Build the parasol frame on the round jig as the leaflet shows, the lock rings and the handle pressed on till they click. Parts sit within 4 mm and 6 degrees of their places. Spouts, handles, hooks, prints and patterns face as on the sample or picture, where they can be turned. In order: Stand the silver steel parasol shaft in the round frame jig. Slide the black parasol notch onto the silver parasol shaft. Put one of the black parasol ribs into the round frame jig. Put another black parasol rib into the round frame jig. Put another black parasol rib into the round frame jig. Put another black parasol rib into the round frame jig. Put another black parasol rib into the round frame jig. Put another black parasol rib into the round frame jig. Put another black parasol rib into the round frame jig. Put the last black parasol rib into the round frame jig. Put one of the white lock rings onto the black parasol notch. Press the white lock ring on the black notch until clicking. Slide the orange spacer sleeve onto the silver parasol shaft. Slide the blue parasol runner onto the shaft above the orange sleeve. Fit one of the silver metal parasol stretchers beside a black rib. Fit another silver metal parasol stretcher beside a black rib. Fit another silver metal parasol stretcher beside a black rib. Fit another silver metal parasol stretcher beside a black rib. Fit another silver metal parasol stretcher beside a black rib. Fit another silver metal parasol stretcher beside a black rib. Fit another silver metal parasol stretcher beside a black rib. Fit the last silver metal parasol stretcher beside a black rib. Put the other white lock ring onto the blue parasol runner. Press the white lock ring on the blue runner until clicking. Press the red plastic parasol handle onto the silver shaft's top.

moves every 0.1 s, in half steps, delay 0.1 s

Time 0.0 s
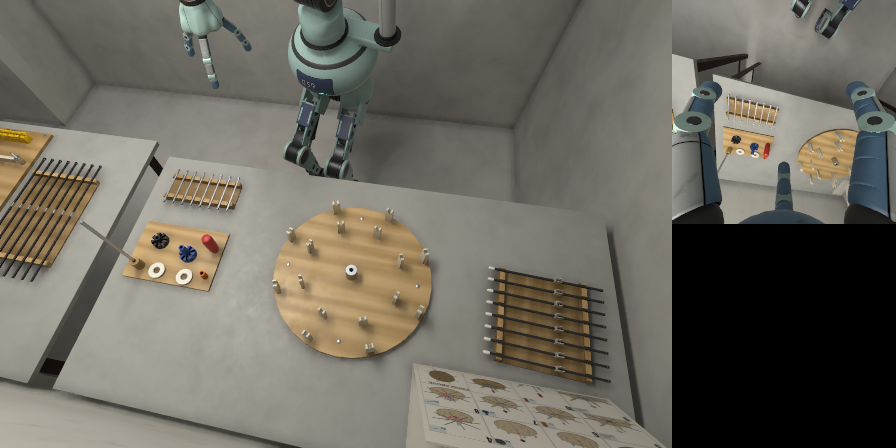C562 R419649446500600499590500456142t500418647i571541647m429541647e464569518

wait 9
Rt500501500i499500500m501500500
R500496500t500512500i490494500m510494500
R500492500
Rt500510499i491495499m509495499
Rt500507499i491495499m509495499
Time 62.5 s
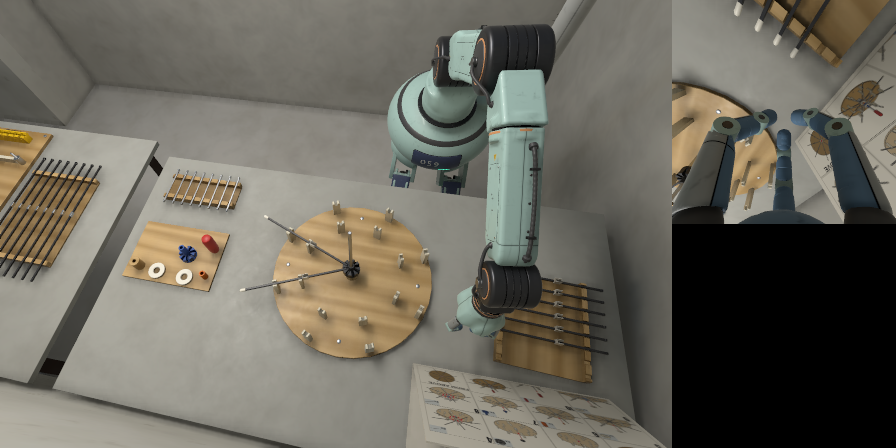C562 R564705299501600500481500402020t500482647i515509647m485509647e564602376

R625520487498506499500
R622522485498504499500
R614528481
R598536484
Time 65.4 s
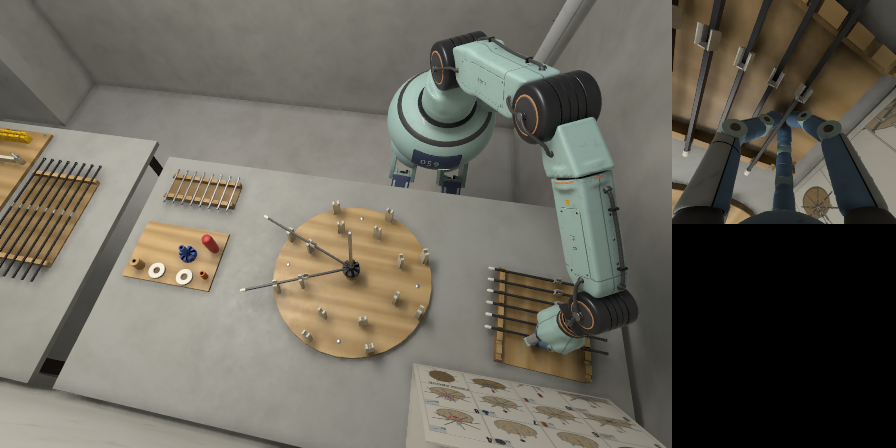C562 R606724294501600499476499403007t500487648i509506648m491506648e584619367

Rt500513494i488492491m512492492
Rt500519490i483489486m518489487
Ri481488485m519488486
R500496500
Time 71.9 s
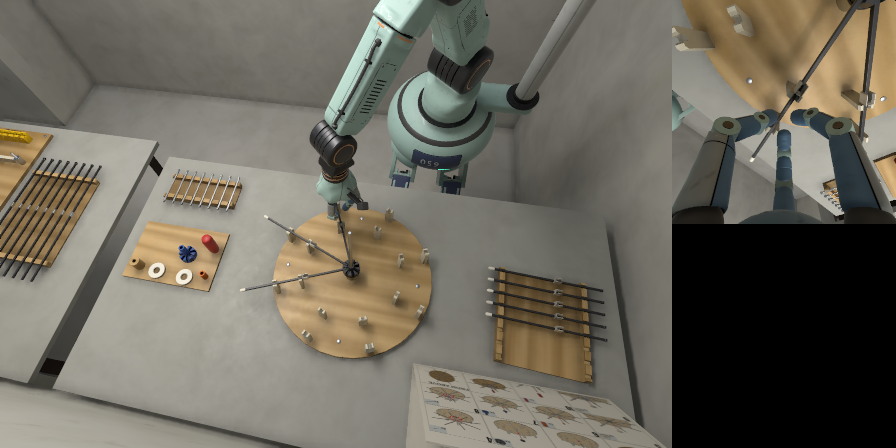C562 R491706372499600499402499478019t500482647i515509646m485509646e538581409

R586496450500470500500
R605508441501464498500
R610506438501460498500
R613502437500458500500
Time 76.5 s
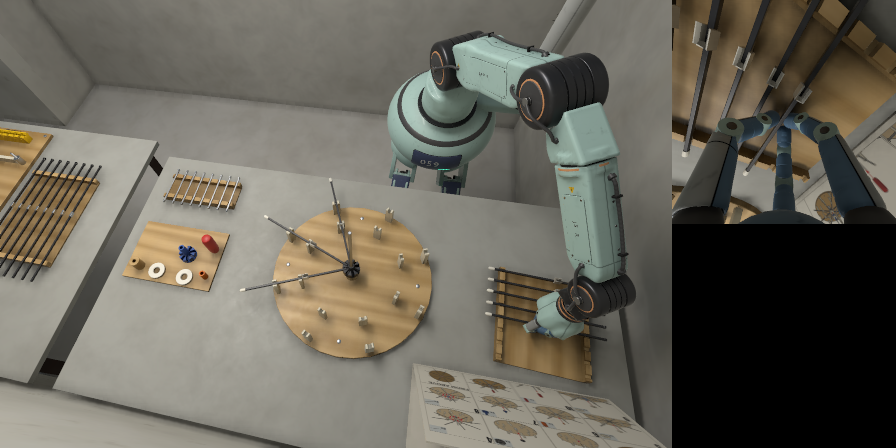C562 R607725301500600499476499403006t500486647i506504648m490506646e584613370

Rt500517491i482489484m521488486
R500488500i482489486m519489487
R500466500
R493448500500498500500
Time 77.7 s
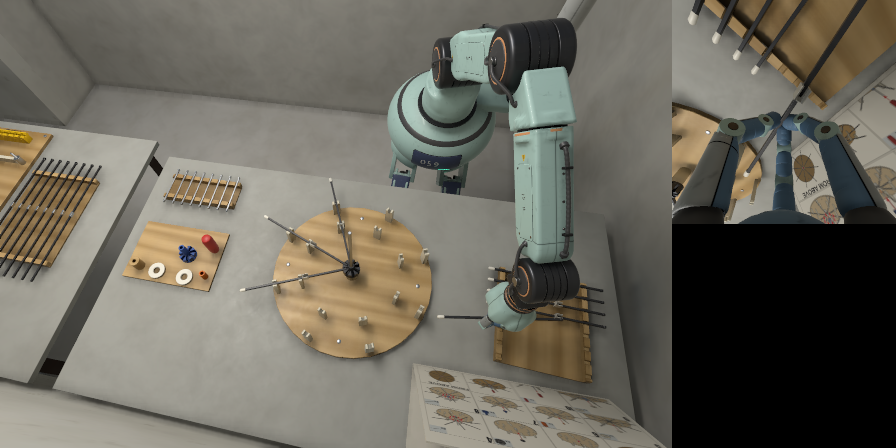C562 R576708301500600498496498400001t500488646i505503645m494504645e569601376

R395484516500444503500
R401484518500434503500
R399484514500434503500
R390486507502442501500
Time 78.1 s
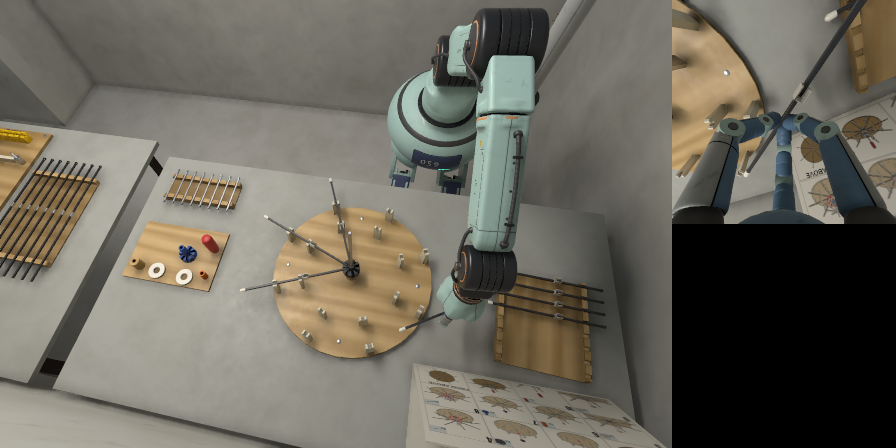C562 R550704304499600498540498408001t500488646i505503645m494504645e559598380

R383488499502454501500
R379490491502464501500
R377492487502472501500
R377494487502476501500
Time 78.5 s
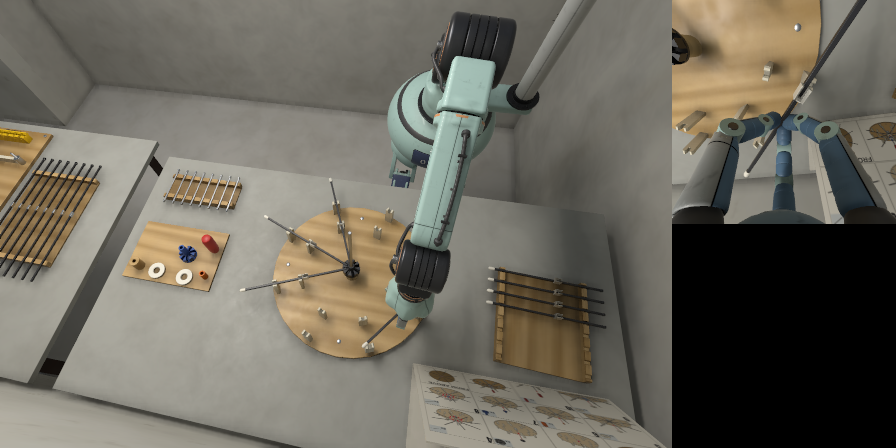C562 R524702304500600498567499426001t500488646i505503645m494504645e549600380

R377496487500478500500
R375496486500482500500
R378498485502484501500
R384506488500484503500
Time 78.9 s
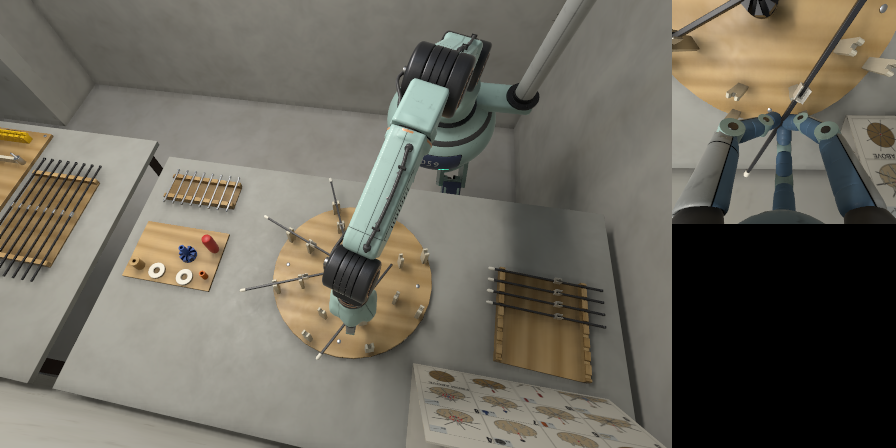C562 R497701301500600499578499437001t500488646i505503645m494504645e536610376

R397518490499486502500
R426526494500490500500
R463536499500494500500
R489530502499498502500
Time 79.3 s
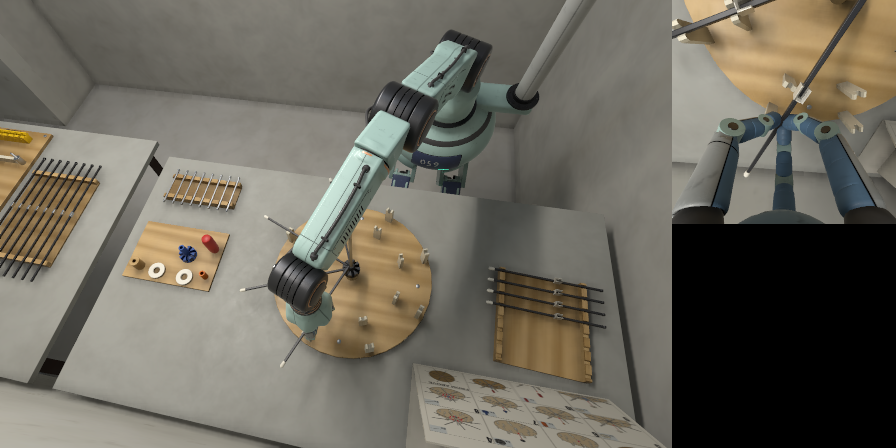C562 R478704300500600500583500444001t500488646i505503645m494504645e523628373

R500514500
R502502501
hold
hold
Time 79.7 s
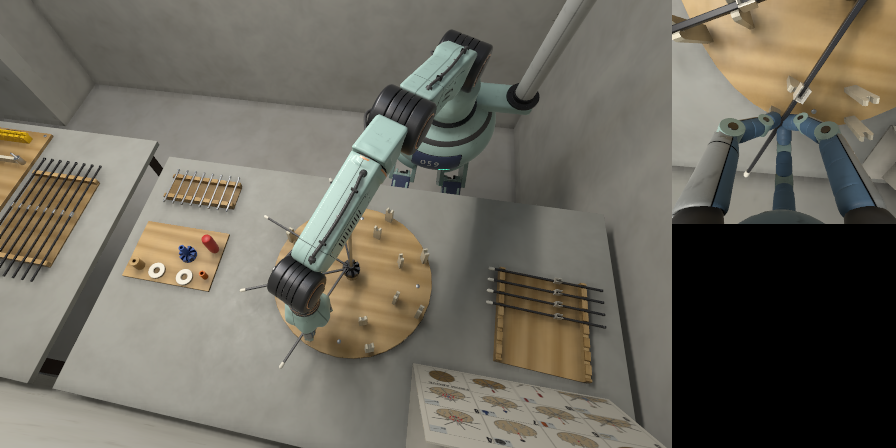C562 R477708300500600499584500445001t500488646i505503645m494504645e522629373

hold
R501504498
R502506501
R505510504500502500500
R506514505
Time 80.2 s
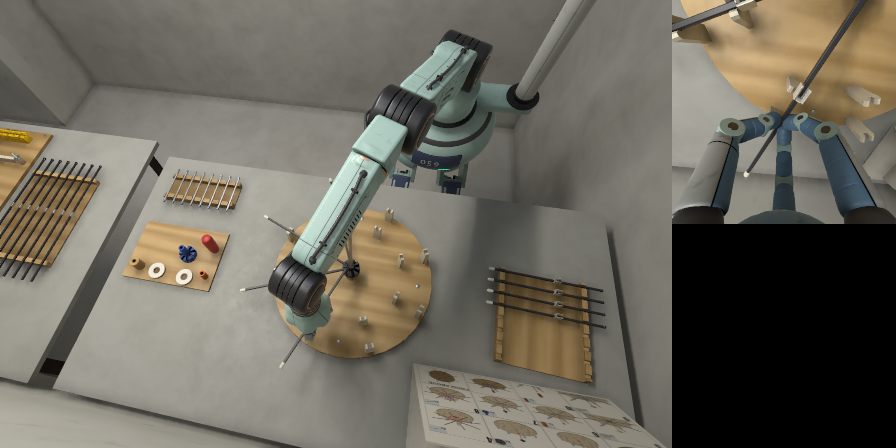C562 R477709300500600499584500445001t500488646i505503645m494504645e523629373

R503518502500502500500
R502518501
R500518500
R500516500
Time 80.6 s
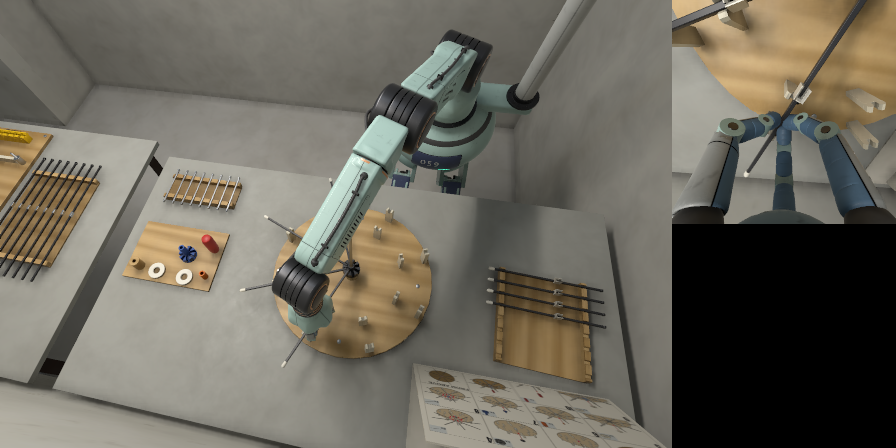C562 R478712301500600499583500444001t500488646i505503645m494504645e523629373

R500512500
R500510500
hold
hold
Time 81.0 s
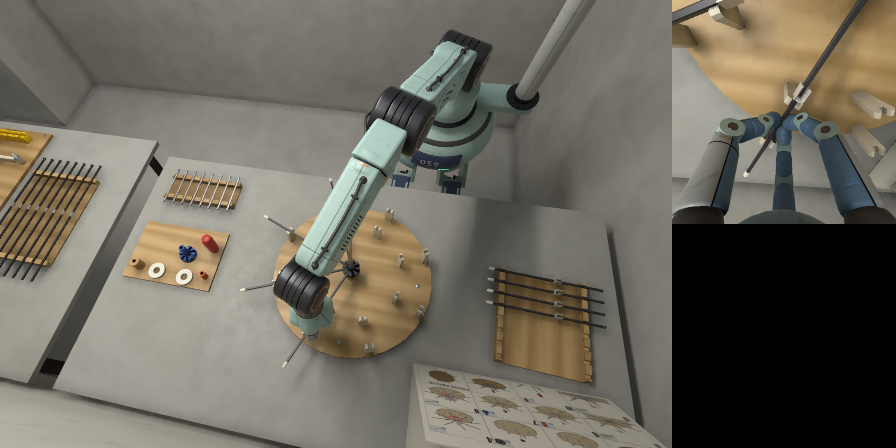C562 R478715301500600499583500444001t500488646i505503645m494503645e523630372

Rt500511494i487492490m513492491
Rt500504498i495497497m505497497
Rt500499500i501500500m499500500
Rt500497500i502501500m497501500
Rt500495500i504502500m496502500
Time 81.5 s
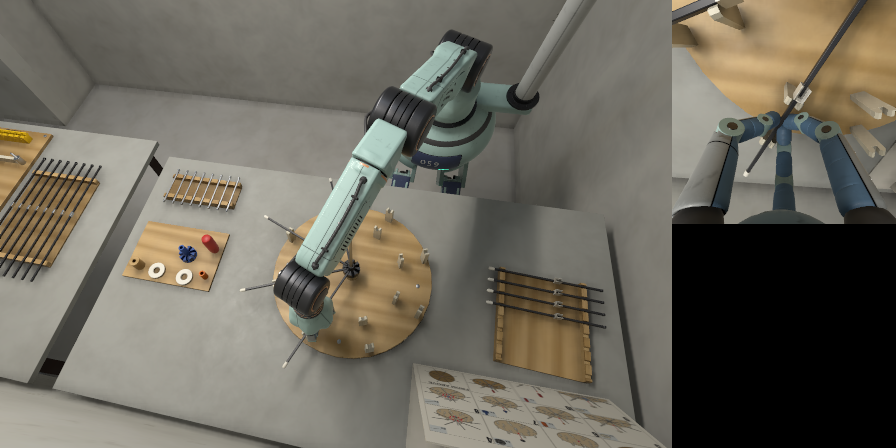C562 R478715301500600499583500444002t500487646i506504646m494504645e523630372

Rt500495500i507504500m494503501
Ri507504500m494503501
Rt500501500i506503501
R500496500t500502500m497502501
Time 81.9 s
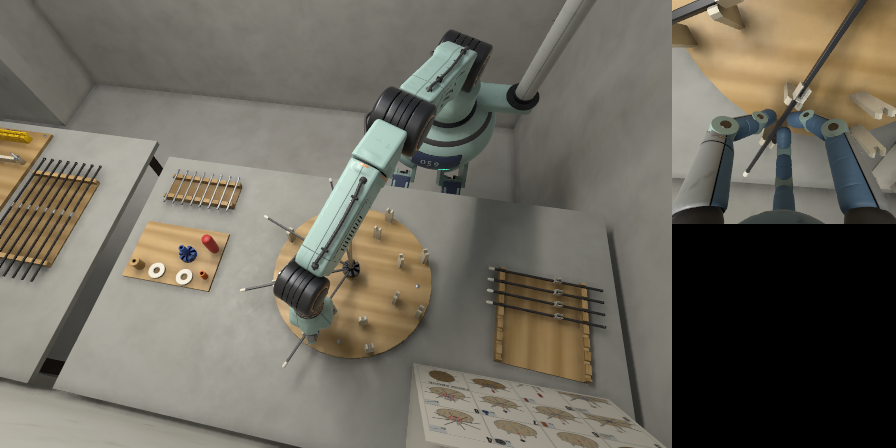C562 R478715301500600499583500444013t500481646i511506646m489506646e523630372

R500478500
R503458500
R511448498500496500500
R527450498500488500500
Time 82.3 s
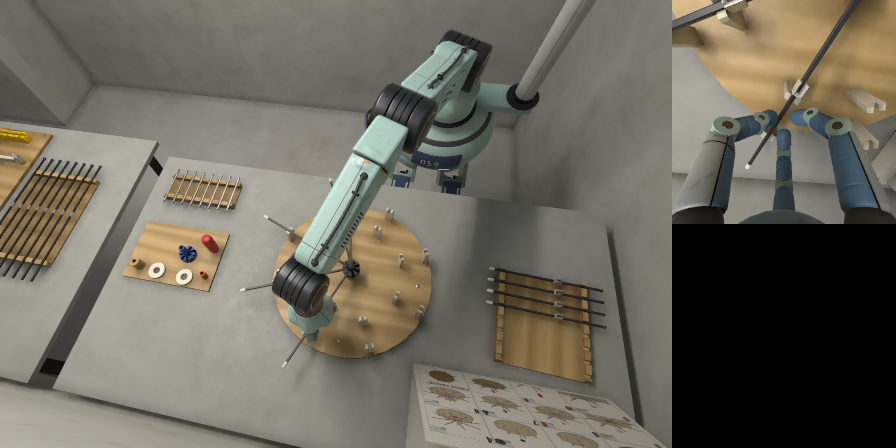C562 R478712301500600499583500444018t500483646i515509647m485508646e523628373

R559470495500472500500
R592490494500458500500
R611498499500452500500
R616500505502448501500
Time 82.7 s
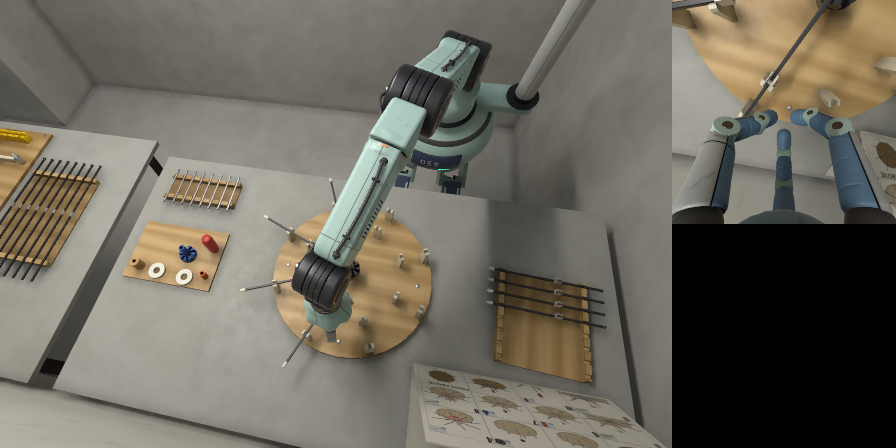C562 R487704300500600499590500457019t500483646i515509647m485509647e530618374

R615500514503446500500
R617500521501446498500
R617498528501446498500
R615496534500446500500
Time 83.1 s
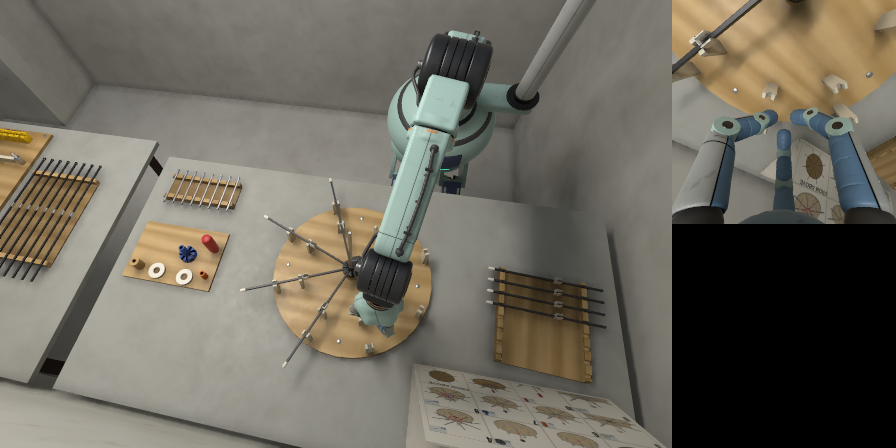C562 R515704302499600499600501500019t500483646i515509647m485509647e543605377

R611498536500448500500
R611498539501450498500
R611498542501452498500
R613500543501452498500
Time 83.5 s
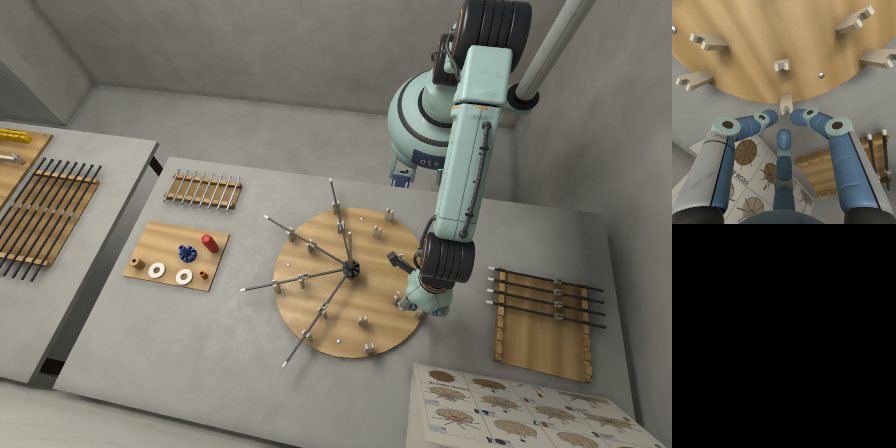C562 R540703310499600499592501538019t500483646i515509647m485509647e555595383

R610502543501454498500
R613504543501454498500
R611504539501456498500
R615508537501456498500
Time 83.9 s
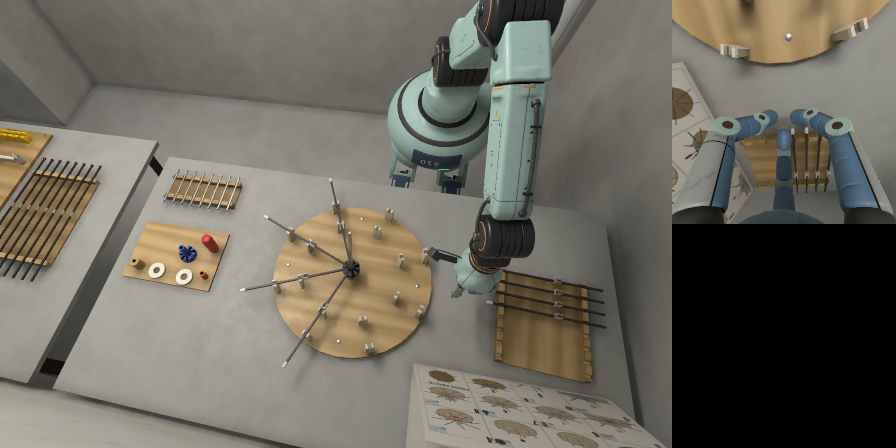C562 R565704319500600499573501568019t500483646i515509647m485509647e564588389

R615512534500460500500
R616514532500462500500
R617518528501462498500
R613524526501464498500
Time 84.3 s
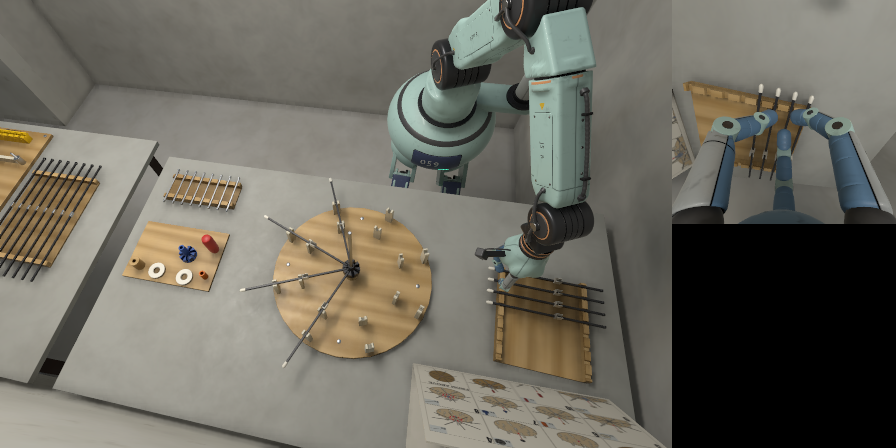C562 R590706327499600498548502588019t500483646i515509647m485509647e574587391

R602534522501470498500
R582542517501476498500
R548546509501484498500
R518540503
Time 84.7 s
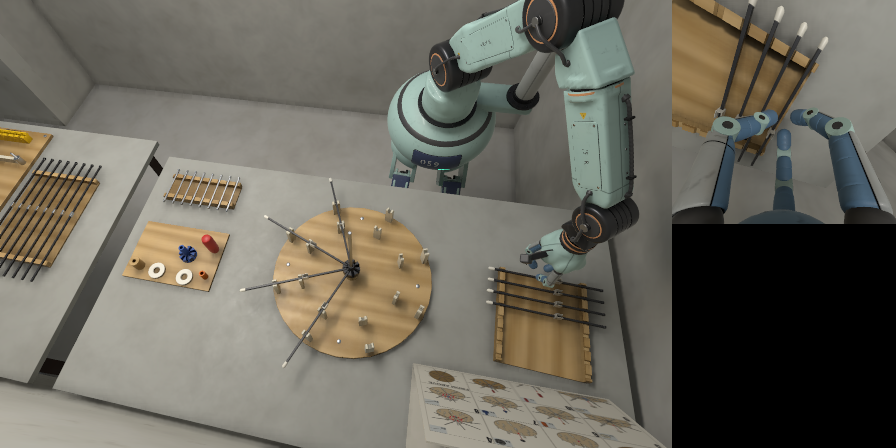C562 R612713332499600499526501596019t500483646i515509647m485509647e584591388

R503524500498500499500
hold
hold
hold
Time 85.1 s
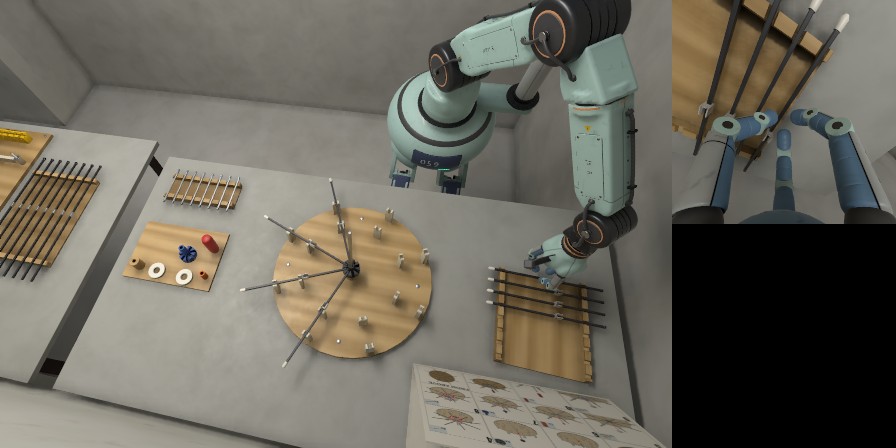C562 R615719332500600499524501597019t500483646i515509647m485509647e586594385

hold
R499506502
R499514502501500498500
R499522502
R500526500
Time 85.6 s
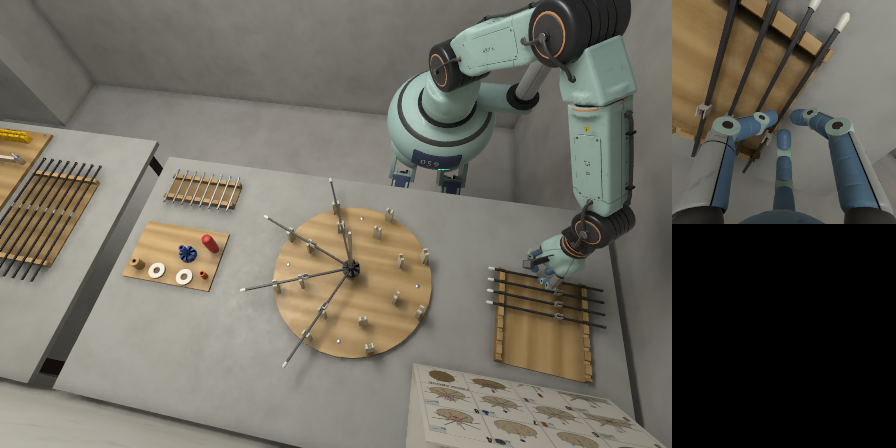C562 R615720332500600499524501597019t500483646i515509647m485509647e586594385

R500522500
R500516500
hold
hold
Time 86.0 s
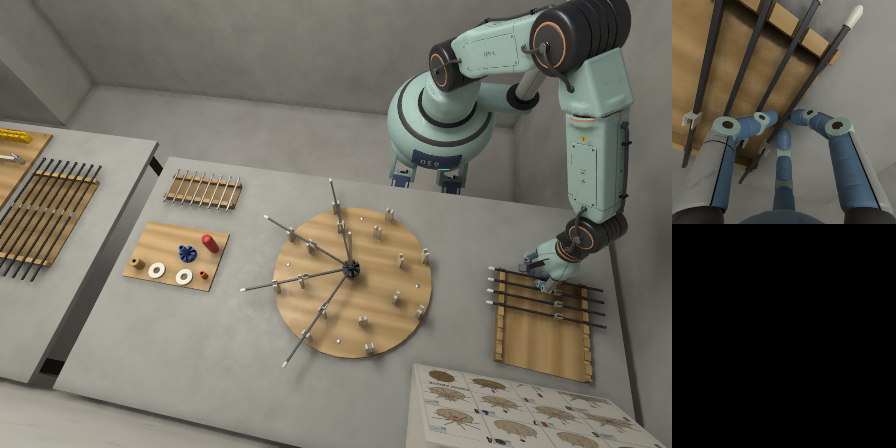C562 R615725332501600500524500597019t500483646i515509647m485509647e587597383

hold
Rt500504500i496498500m504497500
hold
Rt500505500i495497500m505497500
Rt500504500i495497500m505497500
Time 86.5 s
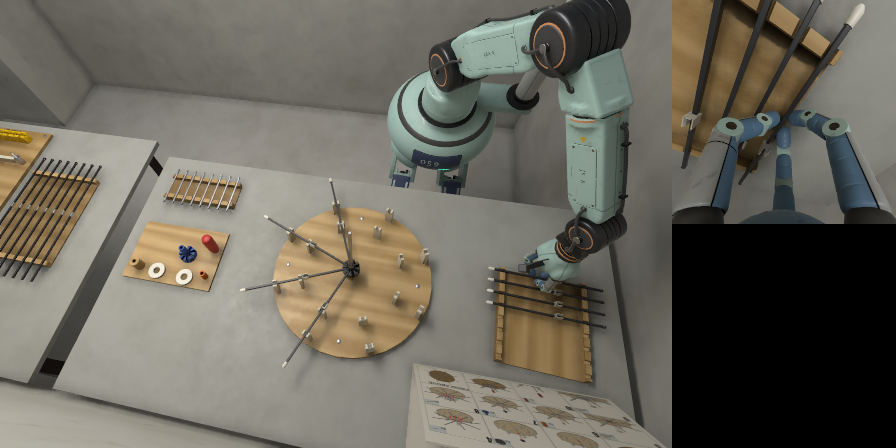C562 R615725332501600499524500597013t500486646i513507647m487507647e587597383

Rt500501500i495497500m505497500
Rt500499500i495497500m500500499
Ri494496499
Rt500505498i495497497m506496497
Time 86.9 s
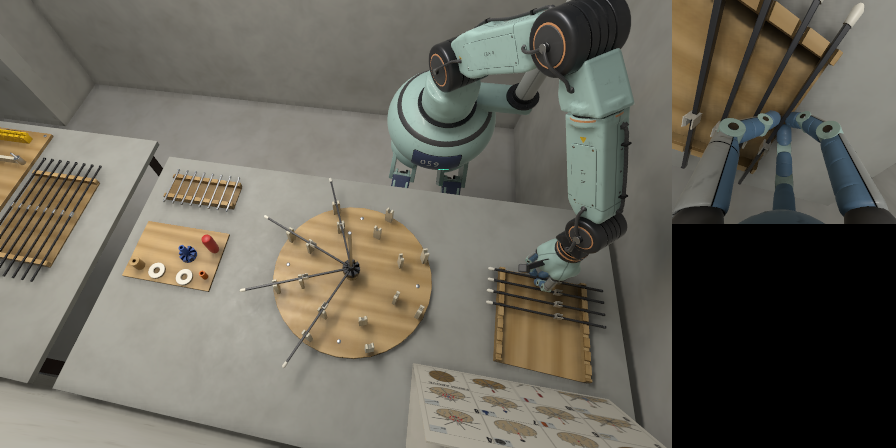C562 R615725332501600499524500597007t500486647i508505648m491506647e587597383

Rt500512495i488492492m514492493
Rt500517491i482489486m520488487
R500488500t500517491i481488485m519488487
R499466502m519488486
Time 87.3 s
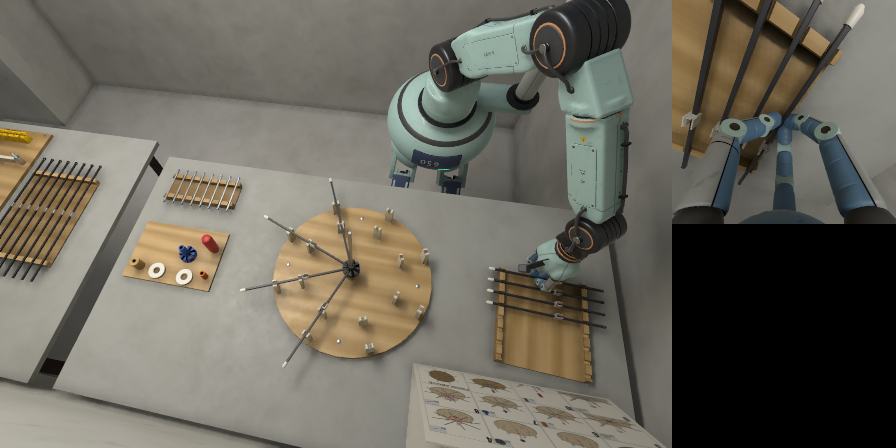C562 R615725332501600499524500597001t500488646i505504646m494504646e587597383

R495446504500504500500
R485434506501510498500
R461440515501522498500
R427458527500542500500
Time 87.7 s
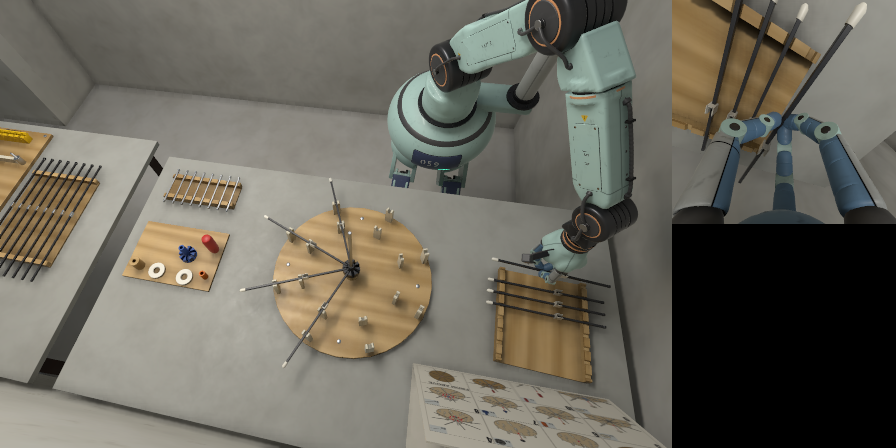C562 R612713333502600499529500596001t500488646i505504646m494504645e584591388

R404474538502558501500
R396484542502562501500
R393488542502564501500
R393488542502564501500
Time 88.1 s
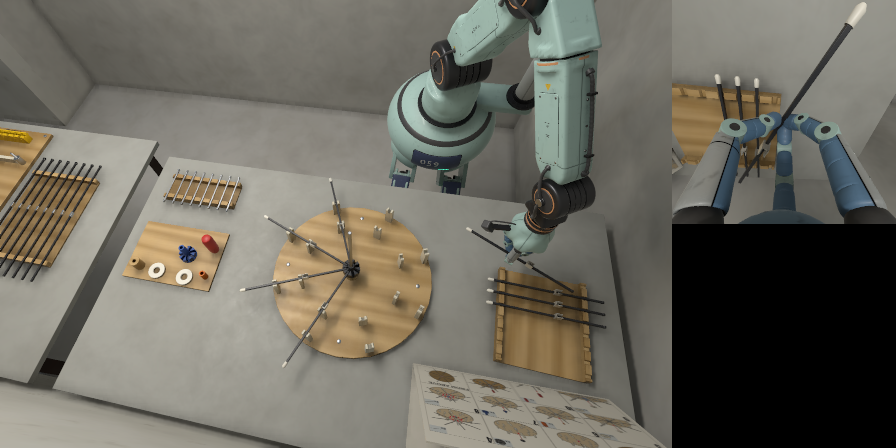C562 R591707342501600499566500575001t500489646i505504646m494504645e574582398

R392488544502564501500
R392486544502564501500
R392486544500564503500
R390488542500566503500
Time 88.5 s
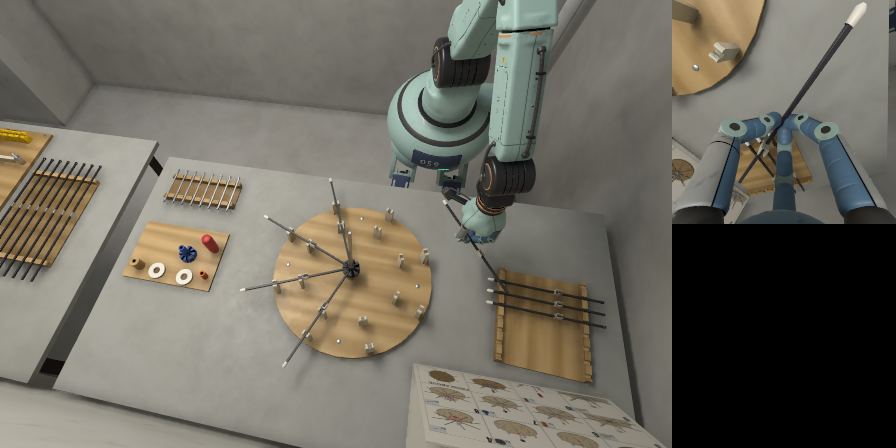C562 R568704351502600499593499536001t500489646i505504646m494504645e566577407

R390488542502566501500
R390488542502564501500
R390488542502564501500
R393490542502564501500
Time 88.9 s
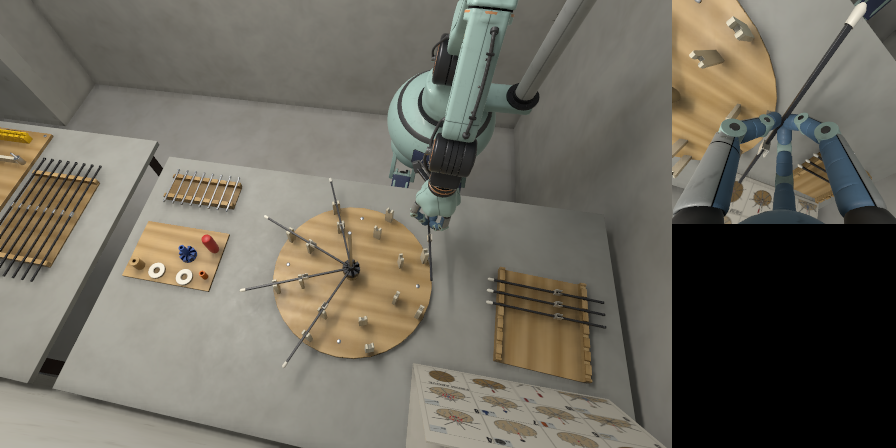C562 R544702361501600499599499487001t500489646i505504646m494504645e560573415

R399498537502558504500
R413514529502550504500
R437528517502536501500
R468538503502516501500
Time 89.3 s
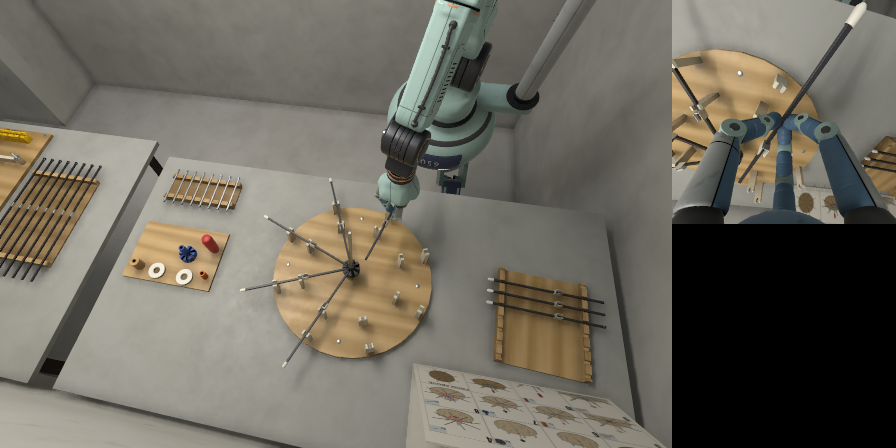C562 R524703368500600499586499448001t500488646i505504646m494504645e555573416

R490534497
R500516497499500502500
R500504500
hold
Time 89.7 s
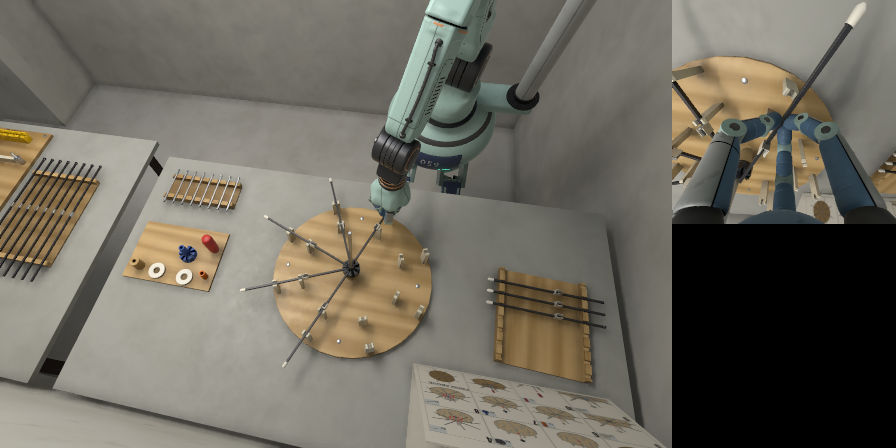C562 R522708368500600499583500445001t500489646i505504646m494504645e551576411

hold
hold
R500502500
R498506499499500502500
R496510499
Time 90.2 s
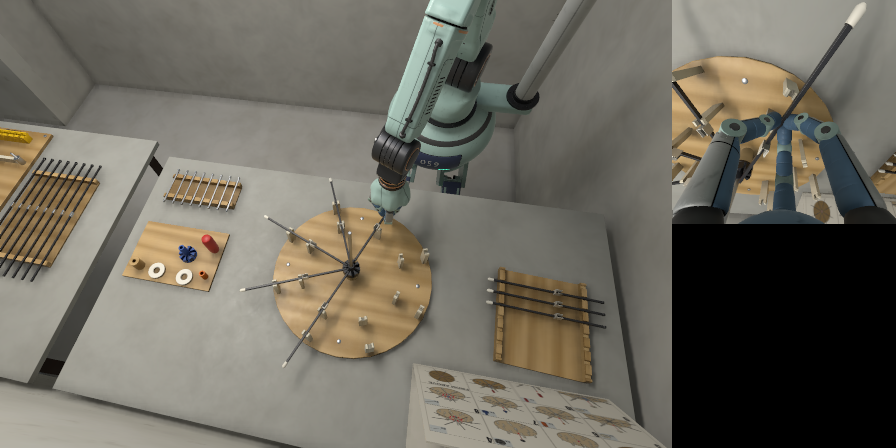C562 R522708368500600499584500445001t500489646i505504646m494504645e551576411

R496514499496500502500
R498518499
R500518500
R500516500
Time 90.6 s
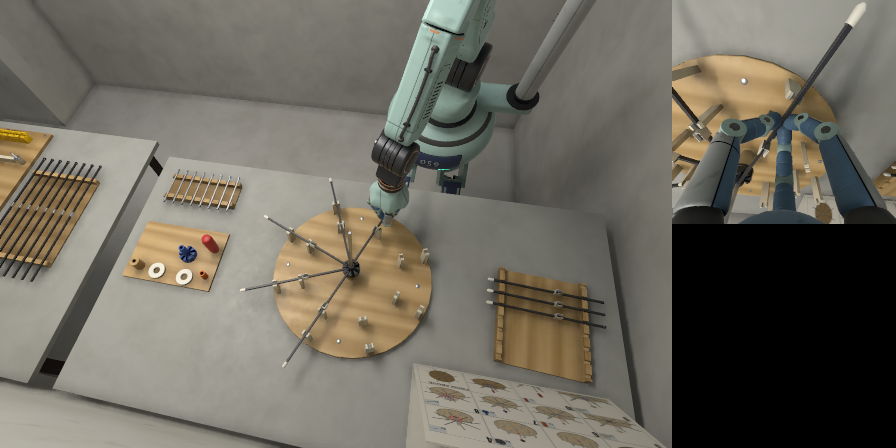C562 R521712368498600497583500445001t500489646i505504646m494504645e550577409

R500516500
R500512500
R500508500
hold
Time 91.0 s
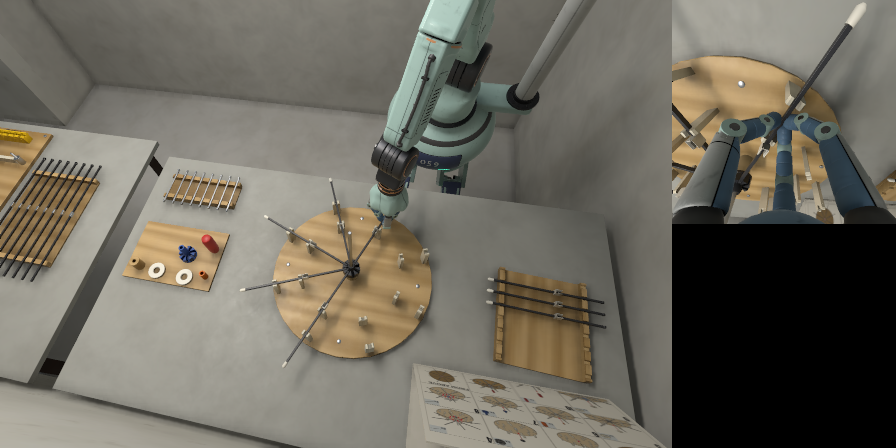C562 R521715368498600497583500445001t500489646i505504646m494504645e549579407

hold
Rt500512494i486491490m514491491
Rt500504498i495497497m505497497
Rt500499500i501500500m499500500
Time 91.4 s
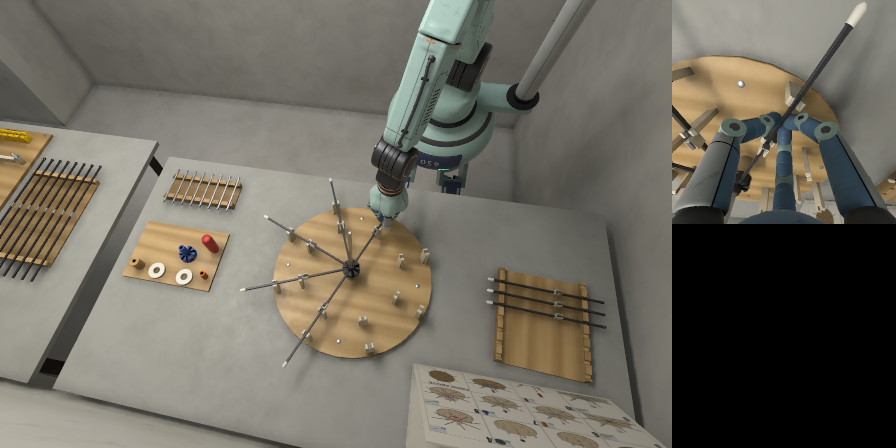C562 R521715368498600497583500445001t500488646i505504646m494504646e549579407

Rt500497500i502501500m497501500
Rt500495500i504502500m496502500
Rt500494500i508504500m493503500
Rt500496500i509504500m493503501
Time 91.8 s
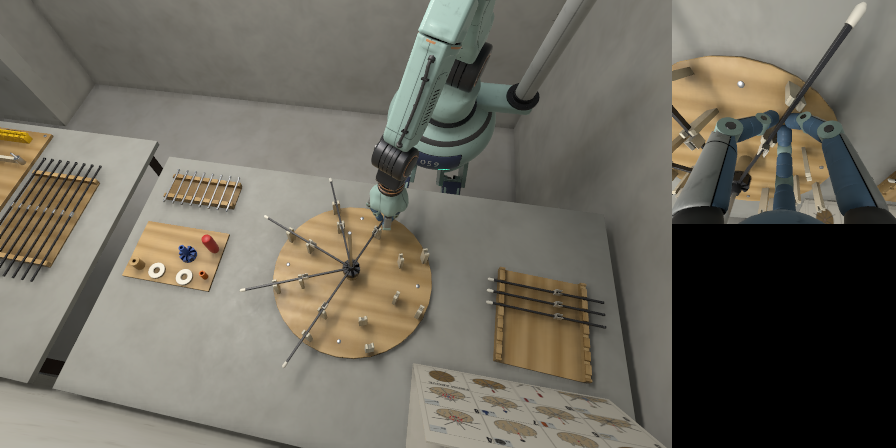C562 R521715368498600497583500445009t500484647i508506646m491506646e549579407

Rt500499500i506502500
R500496500t500501500
R500478500
R501458498500502500500t500501500
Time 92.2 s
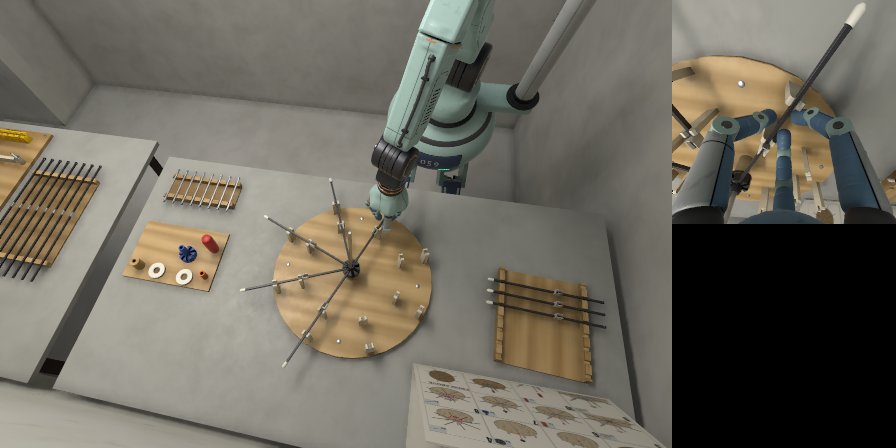C562 R521715368498600497583500445020t500482647i515509646m485508647e549579407

R509448494500504500500
R522450484500510500500
R552470464501522498500
R581492446501532498500
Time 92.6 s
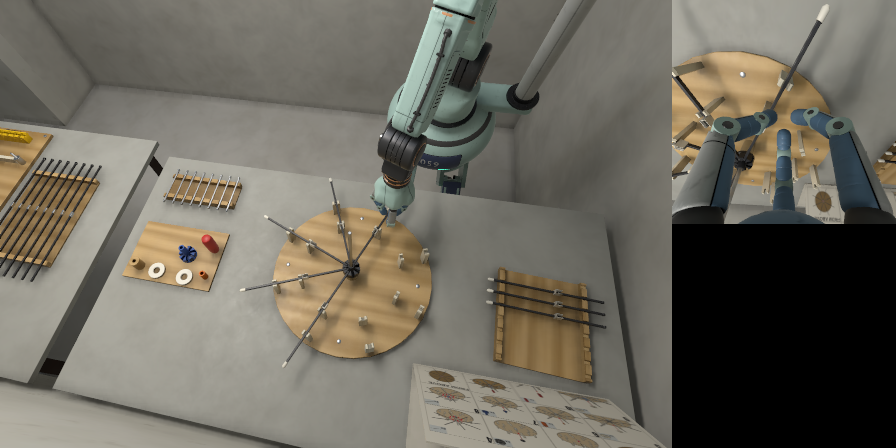C562 R523705366498600497581500442019t500482647i516509646m485509647e554574414

R598504434501538498500
R603508433500540497500
R603510430500542497500
R603510430500542497500
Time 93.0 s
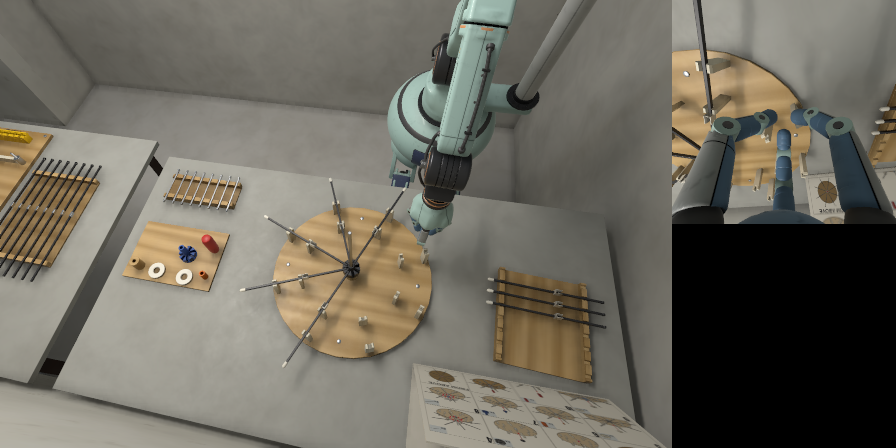C562 R543704353498600498563500422019t500483647i516509646m485509647e558576409

R603510430500540497500
R606510430497542498500
R606512430497542498500
R606510430500542497500
